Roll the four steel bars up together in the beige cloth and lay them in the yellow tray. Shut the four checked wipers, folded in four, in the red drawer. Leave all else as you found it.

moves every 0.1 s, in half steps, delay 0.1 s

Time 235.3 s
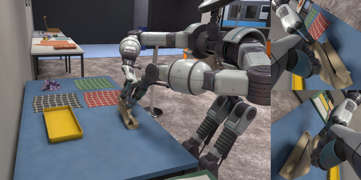C520 R491626560460590480536495407000t519546654i530561654m507560654e505561707 L500625527457589488536505407000t519450654i531439654m507438655e611563429

R537518513495500513500 L537516513496498515500
R535520512495500513500 L535518512494498516500
R529522510493500514500 L529522510494500516500
R524524509494500516500 L524524509493500514500
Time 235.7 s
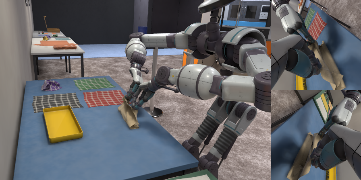C520 R498630563451584476536495407000t519546654i530561654m507560654e509567712 L508629530447584484536505407000t519450654i531439654m507438655e617570428

R520528508496500515500 L521526508495500513500
R519528507495502513500 L520526508496500515500
R520526506493502514500 L521526508494498516500
R519526507494500516500 L521526508494498516500
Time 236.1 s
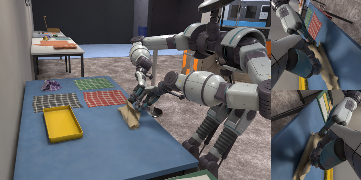C520 R502635564443578473536495407000t519546654i530561654m507560654e513576715 L512634531439577481536505407000t519450654i531439654m507438655e622577429

R516526506494500516500e518532509 L516526506494500516500
R512528506494502516500 L511526504494500516500
R509528505494502516500 L510528502494498516500e519534507
R511526504495500513500 L511526504495498513500
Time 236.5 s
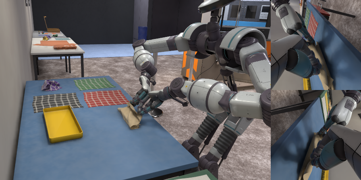C520 R505640566434569471536495407000t519546654i530561654m507560654e517583717 L515639533431569477536505407000t519450654i531439654m507438655e627585430

R508514503497500508500 L506514504497500508500
R503504501
L500502500499500503500
hold
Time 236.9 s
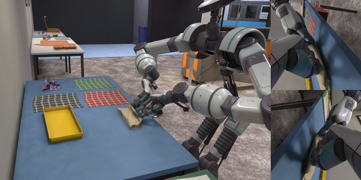C520 R506642566430565470536495407000t519546654i530561654m507560654e518586717 L516642533428565476536505407000t519450654i531439654m507438655e628588430

hold
hold
hold
hold
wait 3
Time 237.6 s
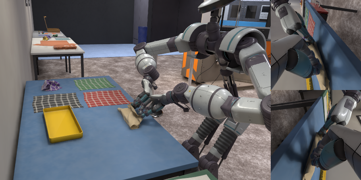C520 R506643566431565470536495407000t519546654i530561654m507560654e518586717 L516642533427564476536505407000t519450654i531439654m507438655e629588430

hold
R500502500
R501506502 L500504500501500497500
R503510501 L502510499
R503512501501500497500 L503514501501500497500
R503512501 L503514501
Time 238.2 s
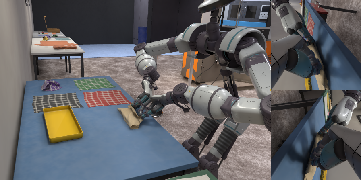C520 R506645566431566470536495407000t519546654i530561654m507560654e519587717 L516644533428566476536505407000t519450654i531439654m507438655e629588431

R503512501501500497500 L501514502501500497500
R505512502501500497500 L501512502501500497500
R503508501501500497500 L500506500
L502502499
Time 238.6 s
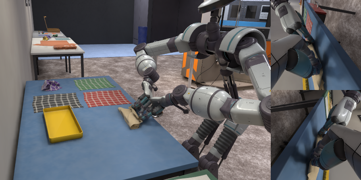C520 R507647566432567470536495407000t519546654i530561654m507560654e519588717 L516646533429567476536505407000t519450654i531439654m507438655e628589431

hold
hold
Rt506535485 Lt506466485i497520490
R501500502t505524490i499490495m499498497 Lt505478491i498511495m500504496
Rt503503497i499507500m499512500 Lt503500497i499492500m499489499
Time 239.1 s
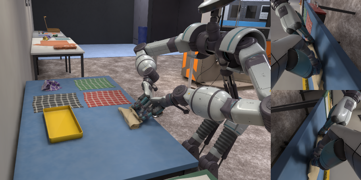C520 R507647566432567470536495407000t519546654i530561654m507560654e519587717 L517646533429567476536505407000t519450654i531439654m507438655e629589431

Rt502488499i499518501m499518500 Lt503516499i499482501m499484499
Rt502484501i499521500 Lt503519500i499480501m500486499
Rt501484502i500517500m500513501 Lt502518501i499482499m500487500
Rt500494501i500507500 Lt500507501i500493500m500493501
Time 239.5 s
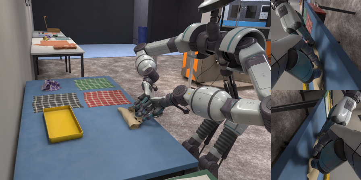C520 R507647566432567470536495407022t521536653i530580655m506578654e519587717 L517646533429567476536505407022t522464653i530421655m506422654e629589431

Ri500501500 Li500498500
Rm500501500 Lt500499500
Lt500499500
hold
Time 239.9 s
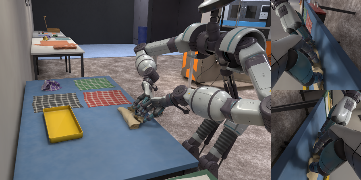C520 R507647566432567470536495407030t521532654i530584655m506583655e519587717 L517646533429567476536505407031t522468653i530416655m506416655e629589431

L502498499
R501498502
hold
L500498500
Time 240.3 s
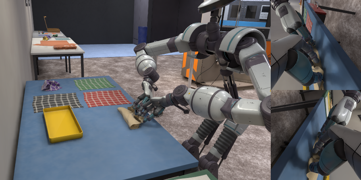C520 R507647567432567470536495407030t521532654i530584655m506583654e519587717 L517646533429567476536505407031t522468653i530416655m506416655e629589431

hold
R501498502 L502498499
hold
R501498502
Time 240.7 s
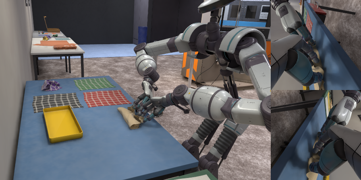C520 R507646567432567470536495407030t521532654i530584655m506583654e519587718 L517646533429567476536505407031t522468653i530416655m506416655e629589431

hold
L500500500
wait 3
R494478505502504495500t500498500i500502500m500503500 L498476496502496495500t500503500i500497500m500497500
R487454510504510489500t500494500i500506500m500506500 L494454492506490488500t500506500i500494500m500494500
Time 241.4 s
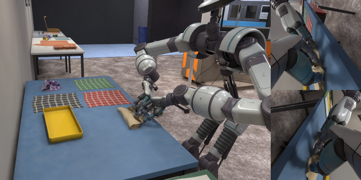C520 R507646567433568471535495407030t521532654i530584655m506583654e519586718 L517645533430567476536505407031t522468653i530416655m506416655e629588430

R485444511505512487500t500491500i500509500m500509500 L491446491507488486500t500509500i500491500m500491500
R485450514504512485500m500507500e488454503 L493452494507486486500t500511500i500490500m500489500
R480456523501516484500 L492462497507482488500t500511500i500489500m500489500
R476462534501520484500 L489474501509476487500t500512500i500489500m500489500
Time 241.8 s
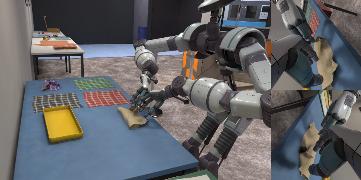C520 R504635571437575478526494404047t521524654i530592655m506592655e517576720 L516635531439575473546506411053t521478653i530406655m506405655e624582429

R473466537501520484500 L488482503511472486500t500511500i500489500m500489500e461504507
R473466537500520482500 L488480503512470488500t500509500i500492500e459504511
R471466538500522482500 L487480500510470489500
R471466536501522484500 L487482502510472489500
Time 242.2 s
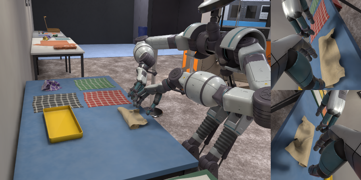C520 R498628579445583488510493401049t521523654i530593655m506593655e520570725 L514631531453582469564508423078t521491654i530393655m506393655e616583431

R471468538501522484500 L487482502510472489500
R473466537501522484500 L487482502512472488500
R471466538501522484500 L487482502512472488500
R471466536501520484500 L487482502509472487500
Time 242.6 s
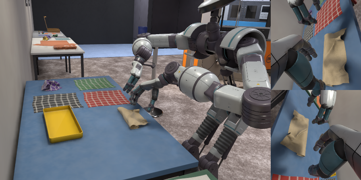C520 R492620588456590498491494401049t521523654i530593655m506593655e523565729 L512627531469590468581507442080t521492654i530392655m506392655e608584434

R471468538501520484500 L487482502509470487500e456498514
R471468538501522484500 L487482500510470489500e460494514
R470470539498522486500 L485490505512472492500
R470472539494522487500 L483498510513472494500
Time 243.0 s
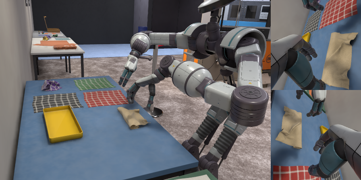C520 R486614596466594504477496403049t521523654i530593655m506593655e527560733 L510624531482594470591504459080t521492654i530392655m506392655e599584437

R470472539492522488500 L482504513512470497500
R469470541490522489500 L483506515513470498500
R469472541491522491500 L483506515513470498500
R468472540491524491500 L483506515513470498500
